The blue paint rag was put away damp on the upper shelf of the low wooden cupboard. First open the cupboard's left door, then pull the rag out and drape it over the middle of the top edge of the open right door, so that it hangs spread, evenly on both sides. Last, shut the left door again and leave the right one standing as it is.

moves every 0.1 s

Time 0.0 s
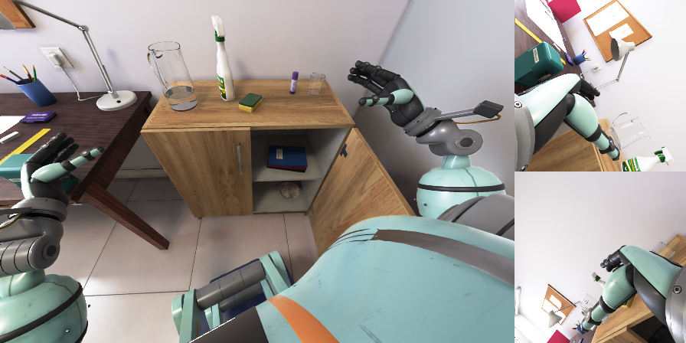C550 R560540344402484513517479596096t515488623i521606624m504606625r487607622e607605249 L405561318537488592592496462096t515512623i521394624m504394625r487393622e423618200

R501500499 L501499499
R501497499 L500497499
R501490498e502490507 L500491499e497491506
R501483498e502481507 L500483499e498482506
R501477498e503476508 L501476498e498478507
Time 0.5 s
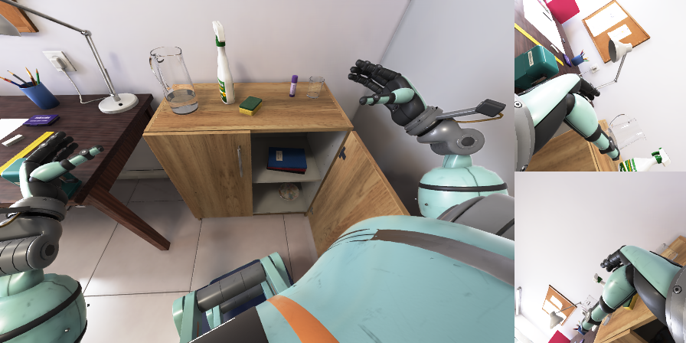C550 R560539344402485513516479596096t515488623i521606624m504606625r487607622e607606249 L405561318537488592592496462096t515512623i521394624m504394625r487393622e423619200

R501475499e505476509 L501475498e497479509
R501476499e504477509 L500476499e497479509
R501479499e502478508 L500479499e497479507
R501481499e501479507 L500481499e498480506
R501481498e502479507 L501480498e498480506
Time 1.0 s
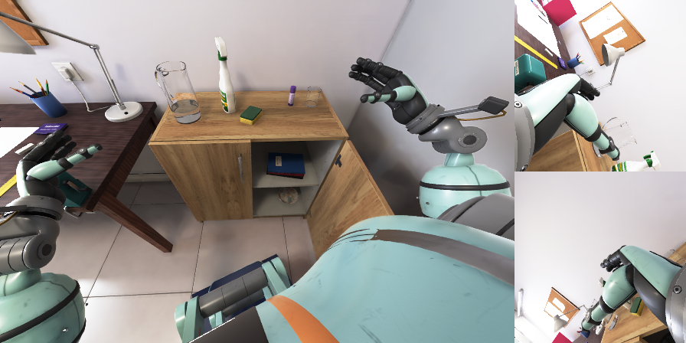C550 R560538344402485513517479596096t515488623i521606624m504606625r487607622e608605249 L405560318537488592592496462096t515512623i521394624m504394625r487393622e423619201

R501481498e502479507 L501481498e499480506
R501486499e498482505 L501487499e500481503
R501494499e498489505 L500494499e500488503
hold
hold
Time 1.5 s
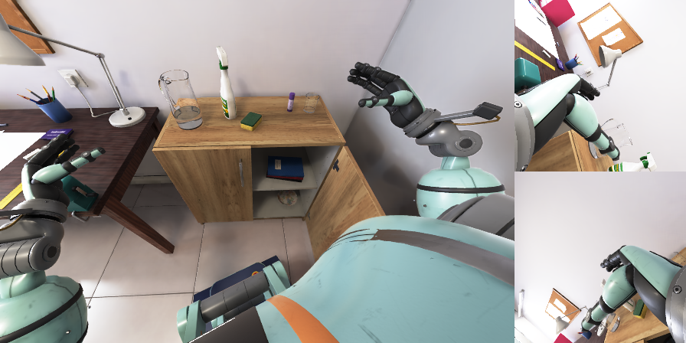C550 R560540344402484513517479596096t515488623i521606624m504606625r487607622e607605248 L405562318537488592592495462096t515512623i521394624m504394625r487393622e424618199

hold
hold
R497499499501500498500t500502501i500499501m500498500r500498500 L507501502498500501500t500499501i500501501m500502500r500502500
R493500501502500495500t500505501i500495501m500495500r500495500 L516505505496500503500t500495501i500505501m500505500r500505500
R488502503503500493500t500508501i500492501m500492500r500492500 L526512509494500505500t500492501i500508501m500508500r500508500
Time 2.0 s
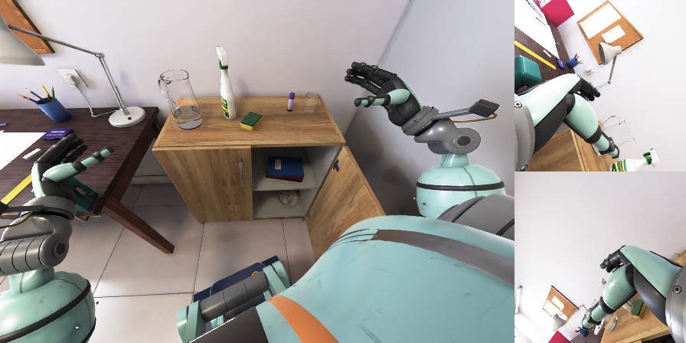C550 R557540345401489513515476596096t515492624i521602625m504603625r488603622e608604249 L410564320538493592593497462096t515509624i521398625m504397625r488397622e425619201

R485504504504500491500t500507501i500493501m500490500r500490500 L534517513491500506500t500490501i500509501m500510500r500510500
R482505504504501490500t500506500i500495500m500495500r500495500 L539520516489501507500t500490500i500510500m500511500r500511500e508502520
R479506505504501488500t500505500i500496500m500495500r500495500 L542522517488501508500t500490500i500510500m500511500r500511500e499499520
R478506505505500487500t500504500i500496500m500496500r500496500 L542523517488501508500t500489500i500511500m500511500r500511500e493497522
R478506505505500487500t500504500m500498500r500497500 L543523517488501507500t500489500i500510500m500511500r500510500e489496526
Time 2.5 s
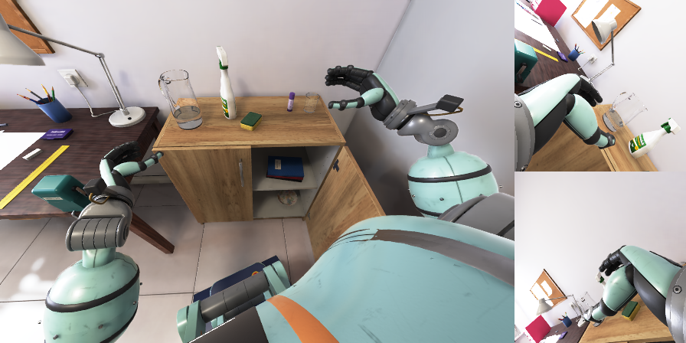C550 R546544348401510514510465593077t515501624i521593626m504593625r488593622e613600255 L432577329537518591592501462063t515492624i521415626m504414625r488414622e431620208

R478507505505501487500t500516501i500491501m500495500 L543523517487501508500t500489500i500511500m500511500r500511500e490495531
R478507505505501487500t500501500i500501500m500499500 L543523517487501508500t500489500i500511500m500511500r500511500e489492536
R477506505505501487500i500501500 L544523518488501508500t500496500i500502500m500501500r500506500e486488541
R477506505505501486500i500503499 L543523518488500508500t501484498i500509499m500504499r500504500e486485545
R478507505505500486500 L542523517487500508500t500501500i500502500m500503500e499486545
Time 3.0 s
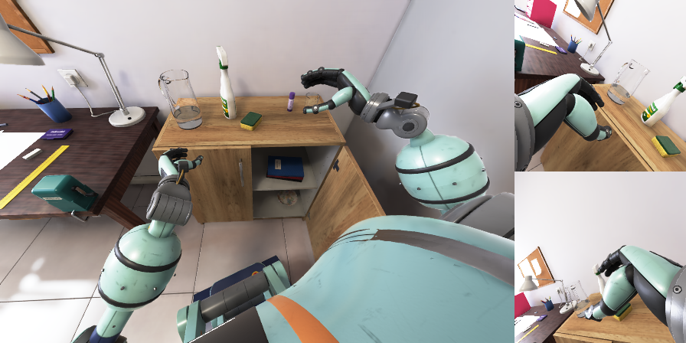C550 R534549352407531517502456590073t515503625i521592626m504592625r488593622e618593264 L453590339533542585592506461041t515480624i521425625m504424625r488425622e426616226

R478506505505500487500 L543523517487501508500t499500500e517491540
R479506505505501487500 L544524517488502508500e528494535
R478506504506501487500 L543525517488501507500e531493532
R478506504505500487500 L537530516490501506500e528493525
R477507505505500486500 L531536514492501505500e517491520
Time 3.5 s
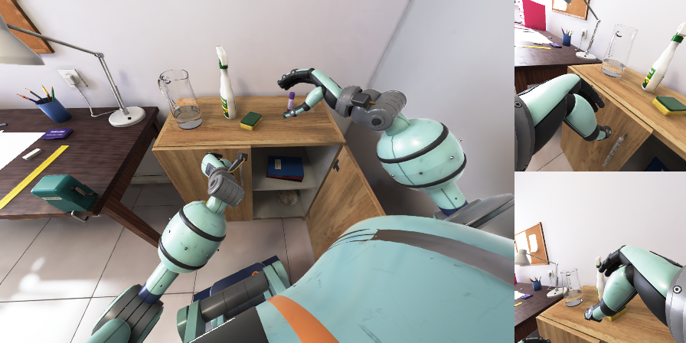C550 R520554356419554523488448585074t515502624i521592625m504592625r488593622e617588279 L477608349526565571590510458037t515479624i521427626m504428625r488427622e439612242

R477507505505501486500 L519544510495500503500e503492514
R477506504505501487500 L508548508498500501500e500497505
R477507504505500487500 L505550509e502499503
R477507505505500487500 L506547512e500493513
R477507505505501487500 L507537518e499485525
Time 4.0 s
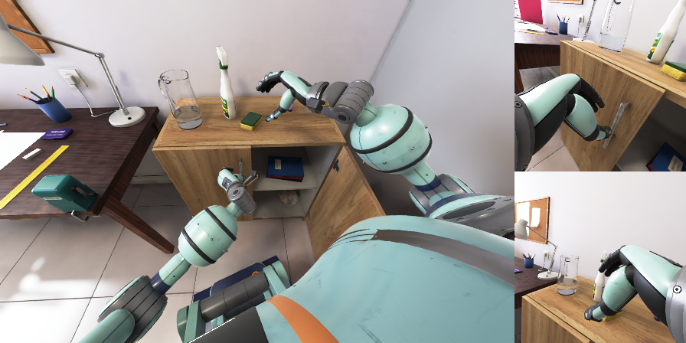C550 R507559360436571530476445580074t515502624i521592625m504592625r488593622e610584295 L482635356524568569590511458037t515479624i521427626m504428625r488427622e441610246

R477507504505501488500 L508526522e503480531
R479506504505500489500 L507517520e507480529
R482505503504500490500 L506511515e508482524
R486504501503500493500 L506507512e508483522
R490502500502500495500 L504506511e509485520
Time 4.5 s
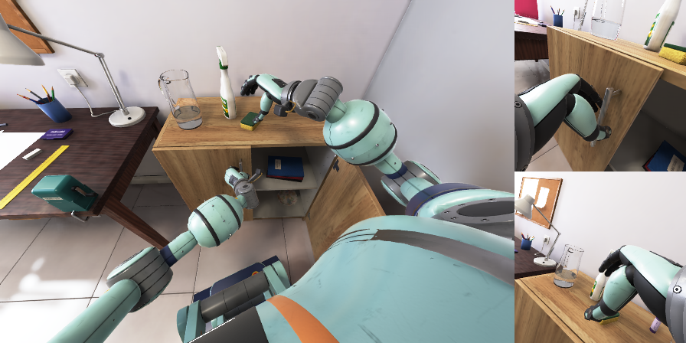C550 R497563363450579536466444576074t515502624i521592625m504592625r488593622e598584306 L486643366525568569590510458037t515479624i521427626m504428625r488427622e444602259

R495501500 L503503507e507490513
Le505495506
R500499498
hold
hold
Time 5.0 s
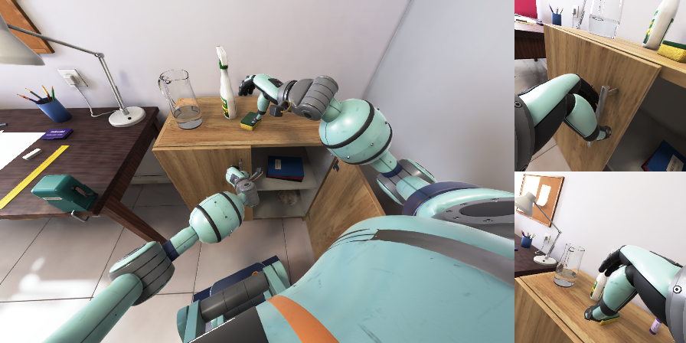C550 R496563363451579536465444576074t515502624i521592625m504592625r488593622e596584307 L487644368525568569590510458037t515479624i521427626m504428625r488427622e445600261

hold
L500498498
R502499498
R502499498
L501499498
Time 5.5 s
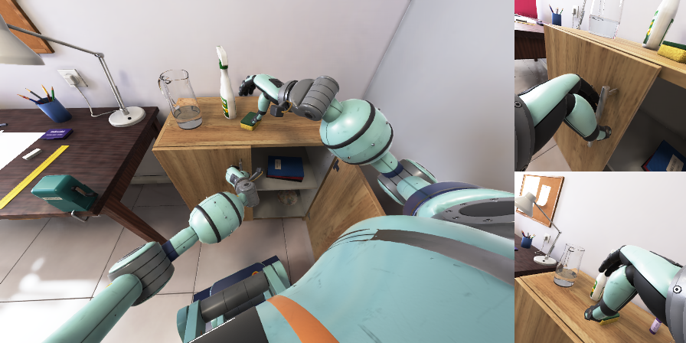C550 R497563363451579536465444576074t515502624i521592625m504592625r488593622e597584307 L487644367525568569590510458037t515479624i521427626m504428625r488427622e444600261

hold
hold
R499501498500500499500 Lt500497500i500504500m500504500r500504500
R497503498500500498500 Lt500496500i500506500m500505500r500505500
R497504498500501498500 Li500506500m500505500r500505500
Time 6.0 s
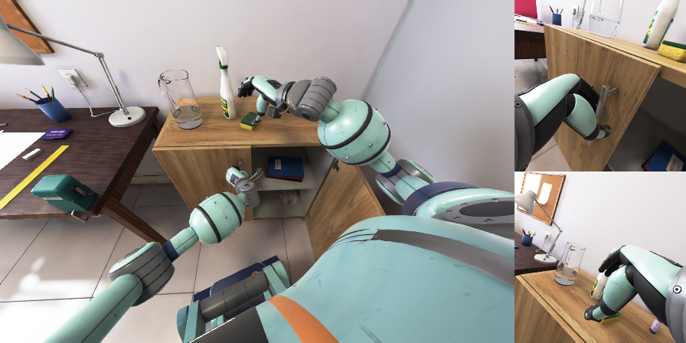C550 R496564363453580536464445576074t515502624i521592625m504592625r488593622e596585307 L487644367525568569590510458030t515477624i521432626m504432625r488431622e445600261

R497505499499501498500 Lt500496500i500506500m500505500r500505500
R496506498499501498500 Lt500496500i500506500m500505500r500505500
R495506498500501497500 Lt500496500i500506500m500505500r500505500
R493508497499502497500 Lt500496500i500506500m500505500r500505500
R492510497499502496500 Lt500496500i500506500m500505500r500505500
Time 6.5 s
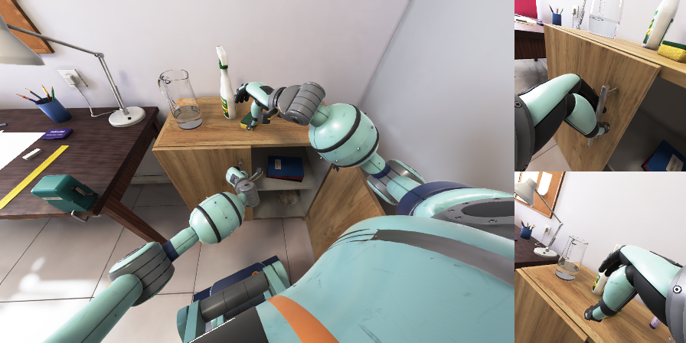C550 R493568362457583536464448578074t515502624i521592625m504592625r488593622e591586309 L487644367525568569590510458018t515472624i521440626m504438625r488437622e444600261

R492511498499502496500 Lt500496500i500506500m500505500r500505500
R491511497499501496500 L500498498t500495500i500507500m500501500r500505500
R491512497498501495500 L500498493500502500500t500495500i500506499r500505500e495497502
R491512498498502495500 L499499487500504500500t500495500i500502499r500505500e487499500
R489513497499502495500 L498499482500505500500t500495500m500500499r500505500e483502495
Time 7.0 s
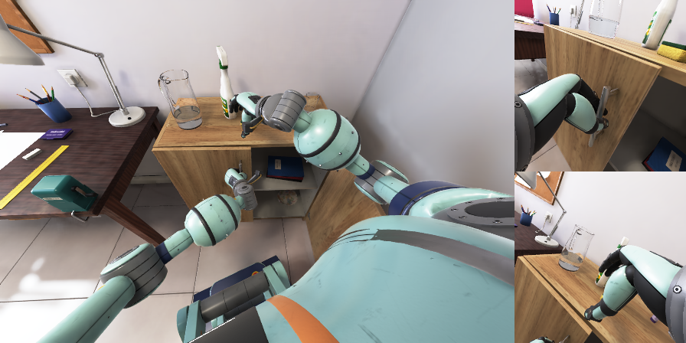C550 R488576362466588534462454580074t515502624i521592625m504592625r488593622e584589310 L486644365527568568589510455008t515465624i521445626m504440626r488445622e441600260

R489514496499502495500 L498499477500506500500t500495500r500504500e480505491
R490513496499503495500 L496499470500507500500t500495500e474506486
R490514496498502495500 L493499465500509500500t500499500e467506482
R490514497498502495500 L490499461500511500500t501487495i499512496m500506498e461503478
R491515498499502495500 L488499458500512500500t503473487i498519492m500509496e459500475
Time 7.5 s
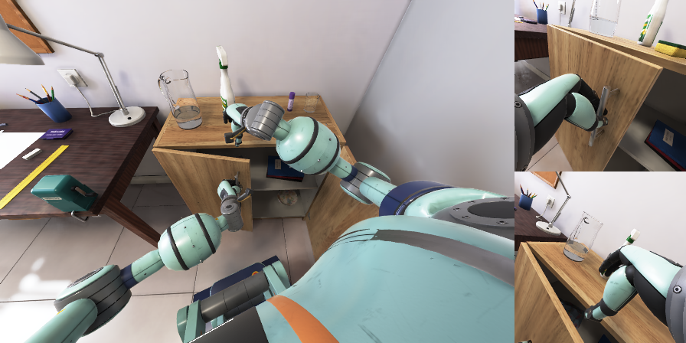C550 R482585361477592533461461583074t515502624i521592625m504592625r488593622e576592312 L483644346538568562579510440003t515460624i521446626m504440625r488449622e424604250

R491514497499502496500 L485499458501513500500t505465480i498523489m501512495e458496474
R491515497499502496500 L483499459501513500500i499521490e458493474
R493516497499501496500 L481499461500513500500t505467482i500521490r501505498e459489474
R495516498 L479499462500513500500m500511495r501506497e459485474
R496517498500501499500 L477498462501512500500t503470485i499518492m500510496r501505497e461482473
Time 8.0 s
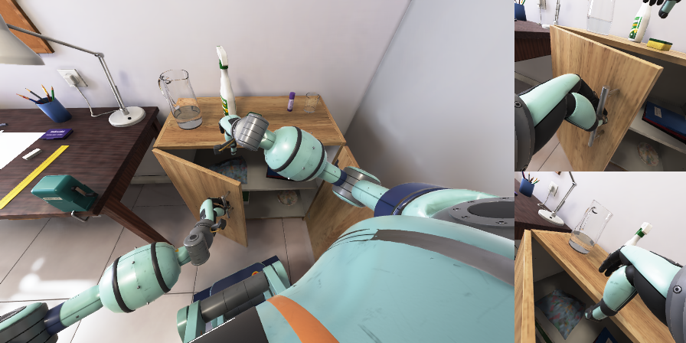C550 R478594360483593532461464585074t515502624i521592625m504592625r488593622e571594311 L474644326551568552564510424000t516459623i521448625m505441625r487449622e400599234

R497517498500501499500 L475498463501512500500t502477489i499514494m500507497r501503498e463479472
R497516497500500498500 L473498465500513499500t502475488i499515494m500508497r501503498e465476472
R498517497 L471498467500513499500e467473472
R499515498 L469498469500512500500i499516493e471473472
R500513498 L468499470500512500500t503471485i499518491m501510495e475472472
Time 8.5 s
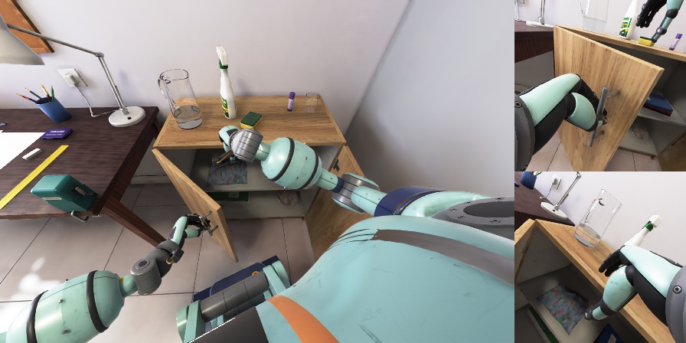C550 R477604360486594531461466585074t515502624i521592625m504592625r488593622e570597308 L457644305563568537542510410000t515459624i519447625m504441625r488449621e381586215

R500514498500501500500 L466499472500512500500t504469484i500519491e479473473
R500513499 L466499474500512500500t505467482i500521490m501511495e484476474
R500512498 L469498478501511499500i499519491e489481478
R500509498 L472498482501509499500e494488481
R500507498 L479498487500507500500e498495486
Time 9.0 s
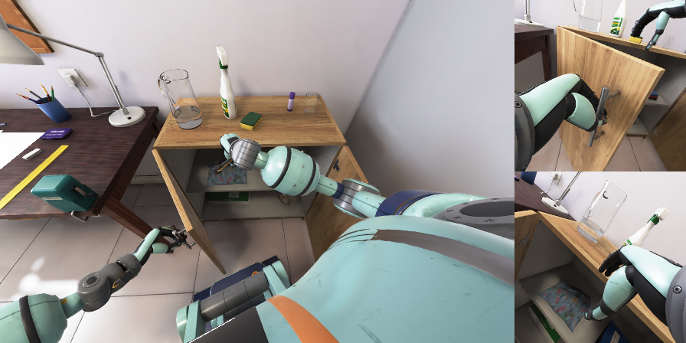C550 R476611360486594531461466586074t515502624i521592625m504592625r488593622e571600305 L440644294569568524523510403000t515459623i520447625m505441625r488449621e373574199

R500505498 L484499490500505500500e500499491
R500505499 L488499492500504499500
R501505499 L490498493500503499500
R501503498 L495499495
L499499497
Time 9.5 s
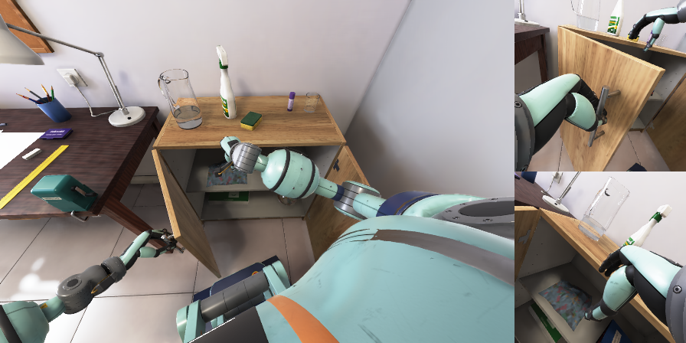C550 R476614360486594531461466586074t515502624i521592625m504592625r488593622e572601304 L434644291570568519517510402000t515459623i520447625m505441625r488449621e372572193

hold
hold
hold
hold
R500498498
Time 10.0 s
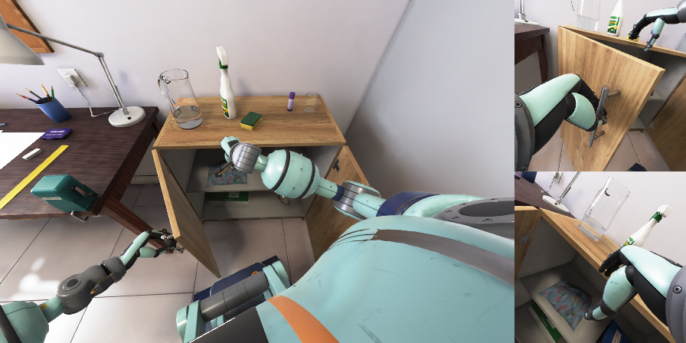C550 R476614359486594531461466586074t515502624i521592625m504592625r488593622e571601304 L434644291570568519517510402000t515459623i520447625m505441625r488449621e372573193

hold
hold
hold
Lt502482493i500510496m500506498r500502499
Lt500499500i500501500m500501500r500501500
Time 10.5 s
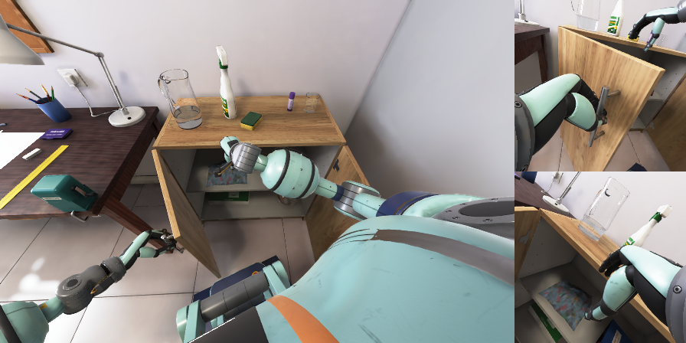C550 R476614359486594531461466586074t515502624i521592625m504592625r488593622e571601304 L434644291570568519517510402001t514459624i520447625m504441625r487449621e372572193

Lt500501500i500499500m500499500r500499500
hold
Lt501500499i500500499m500499499r500498500
Lt501501499r500498500
L501499499t500505500i499496500m500496500r500495500
Lt500510501i500489500m500491500r500491500
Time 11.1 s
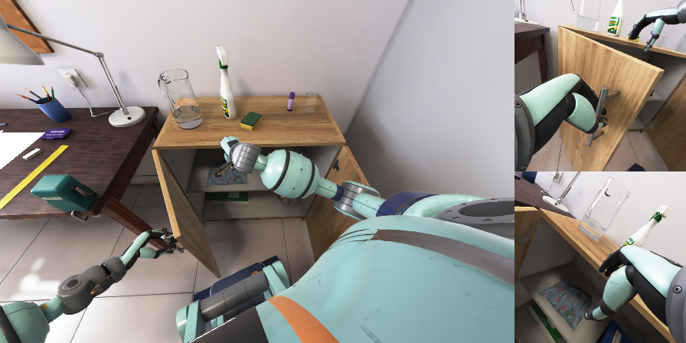C550 R476614359486594531461466586074t515502624i521592625m504592625r488593622e571601304 L434644291571568519517510402006t515461623i520444625m504438625r487446621e373573193

Lt500512501i501487500m500489500r500487500
Lt500513501i501488500m500489500r500485501
Li501493500m500494500
Lm500498500
Lm500502500r500498500
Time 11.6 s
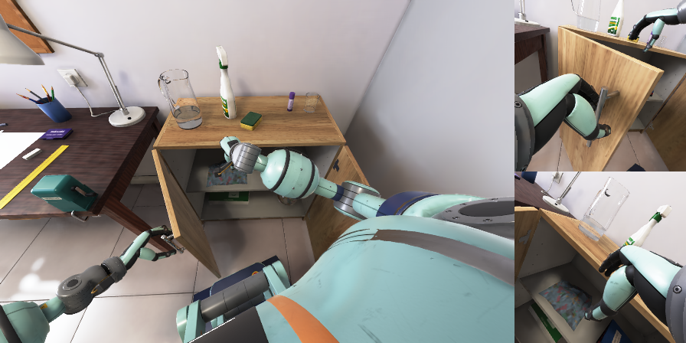C550 R476614359486594531461466586074t515502624i521592625m504592625r488593622e571601304 L434643291571568520517510402037t514478625i520428625m504425625r487428622e373573193

hold
Lm500502500
hold
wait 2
L496499497
L488496495
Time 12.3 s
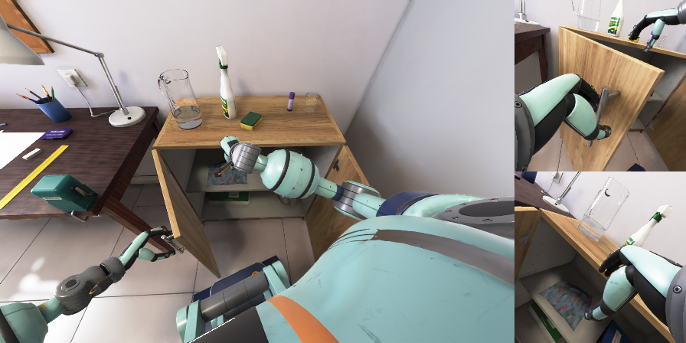C550 R476614359486594531461466586074t515502624i521592625m504592625r488593622e571601304 L434643291571568519517510402036t514478625i521428625m504427625r487427622e373573192

L480489493
L476478492
L479467493
L486459495
L493462496
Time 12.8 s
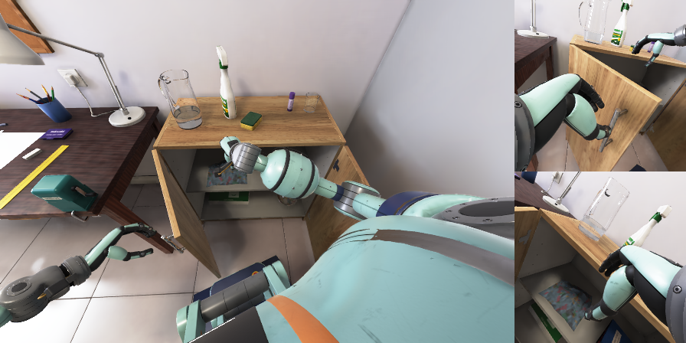C550 R476614359486594531461466586074t515502624i521592625m504592625r488593622e571601304 L423627288571568520517510402036t514478625i521428625m504427625r487427622e369559186

L496472497
L498483498
L499493498
hold
hold
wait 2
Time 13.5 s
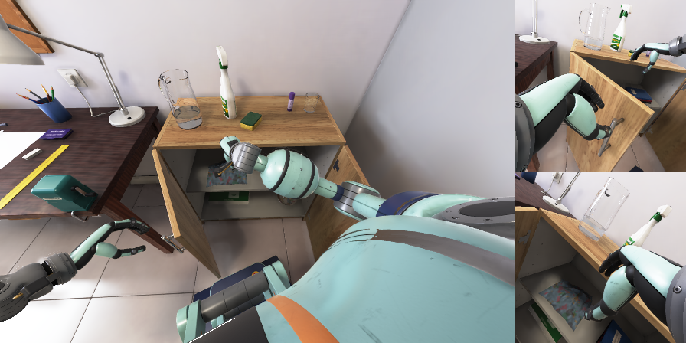C550 R476614359486594531461466586074t515502624i521592625m504592625r488593622e571601304 L422621287571568519517510402036t514478625i521428625m504427625r487427622e367552185

L499501498
hold
hold
hold
L500501498
R500502499 L500504498
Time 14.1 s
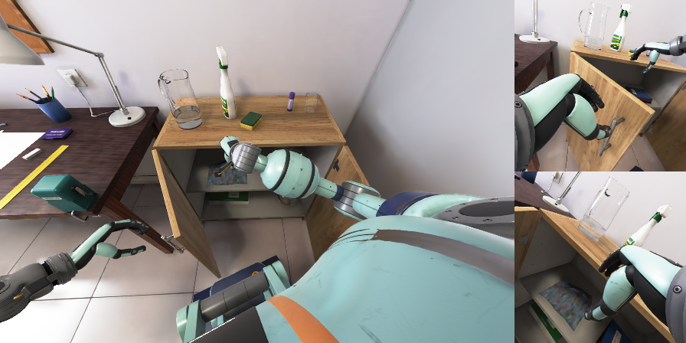C550 R476614360486594531461466586074t515502624i521592625m504592625r488593622e571601304 L422621287571568519517510402036t514478625i521428625m504427625r487427622e367552185

R500507499e496505504 L500508498e499512508
R501511498e496510505 L500512498e499516508
R501514499e496515504 L500515498e499520507
R500516500e495517503 L499517499e499522507
R500521499e495520501 L499521498e500526507
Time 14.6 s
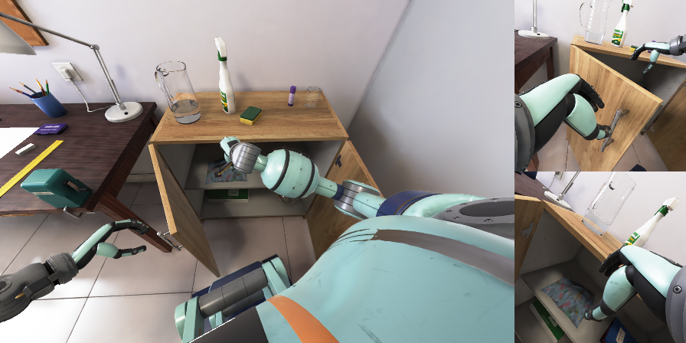C550 R476614360486594531461466586074t515502624i521592625m504592625r488593622e571599304 L422622288571568519517510402036t514478625i521428625m504427625r487427622e367552186

R501524498e496521500 L500524498e500528507
R501523499e496521500 L500525498e500528507
R501520499e496520502 L499521498e500525507
R500519499e495519503 L499520498e500524507
R500519499e495519502 L500521498e500525507
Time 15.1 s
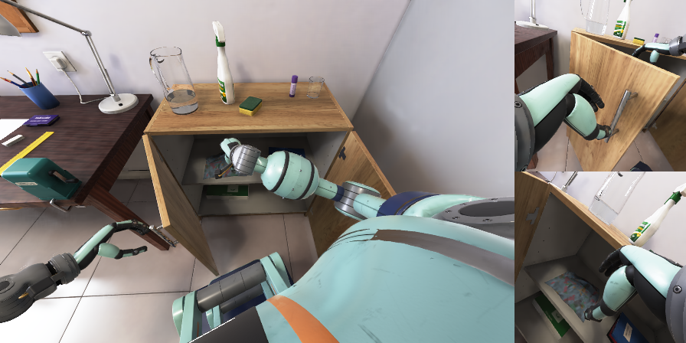C550 R476616360486594531461466586074t515502624i521592625m504592625r488593622e572600304 L422623288571568519517510402036t514478625i521428625m504427625r487427622e367553186

R500517499e495518502 L500519498e500523507
R500516499e496518503 L499517498e499521506
R501518499e496519503 L499519498e499523506
R501520499e496520502 L500521498e500525507
R500519499e496520502 L500520498e500525507
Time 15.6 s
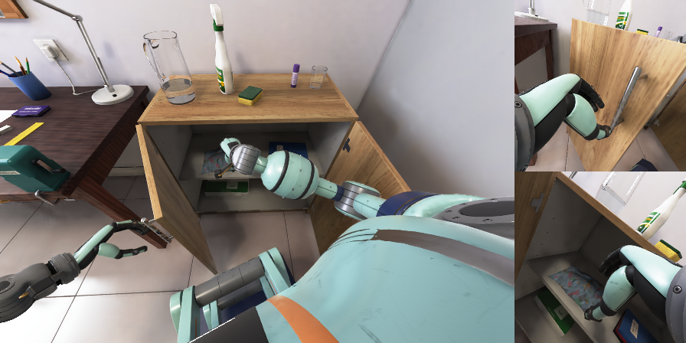C550 R476615360486594531461466586074t515502624i521592625m504592625r488593622e571599304 L422623288571568519517510402036t514478625i521428625m504427625r487427622e367553186

R500519499e495520502 L499520498e500525506
R500519499e496520502 L500520498e500525506
R501519499e496520502 L500520498e499524507
R501520499e496520502 L500521499e499524507
R501521499e496521501 L499522499e500526507
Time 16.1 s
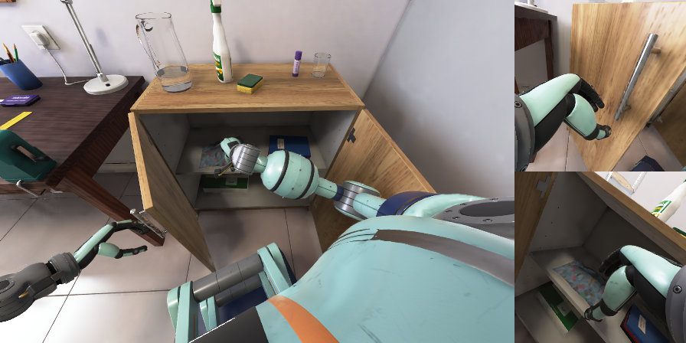C550 R476615360486594531461466586074t515502624i521592625m504592625r488593622e571600304 L422623288571568519517510402036t514478625i521428625m504427625r487427622e367554186

R500520499e496520501 L500520498e500525506
R500518499e496519502 L500519498e500523506
R500519499e496519502 L500520498e500524506
R500519499e496520502 L499520499e500524506
R500519499e496520502 L499520499e499524506
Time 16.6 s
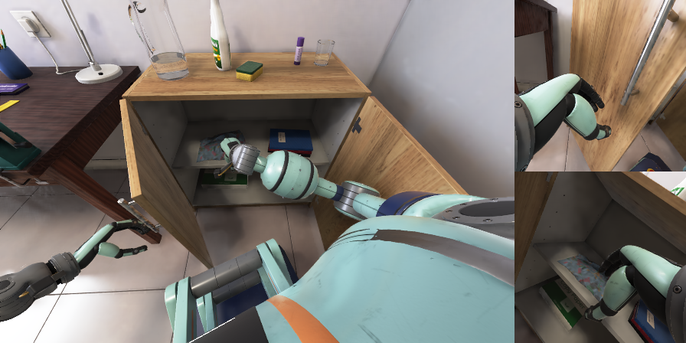C550 R476615360486594531461466586074t515502624i521592625m504592625r488593622e571601304 L422623288571568519517510402036t514478625i521428625m504427625r487427622e367554187

R500519499e496520502 L500520498e499524506
R501520499e497521501 L500521498e500525506
R501520499e497521501 L500521498e500525506
R500520499e497521501 L500521499e500525506
R500519499e496520501 L500519499e500524506
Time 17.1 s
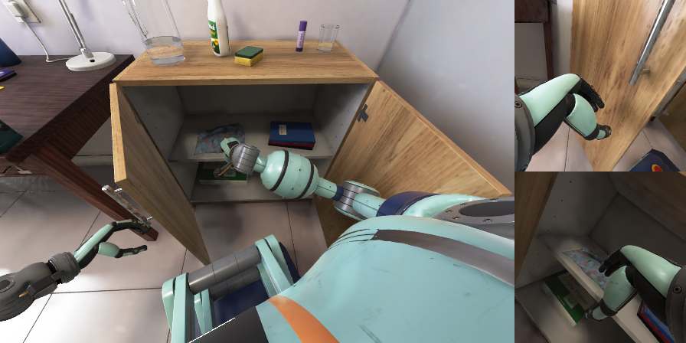C550 R476615360486594531461466586074t515502624i521592625m504592625r488593622e571599305 L422623288571568519517510402036t514478625i521428625m504427625r487427622e367553187

R500519499e497519501 L500519498e500523505
R501518499e497518502 L500518498e500522505
R501517500e497519502 L499518499e499522506
R500515499e496519503 L499517499e499521506
R500512499e496517503 L500514499e499518505
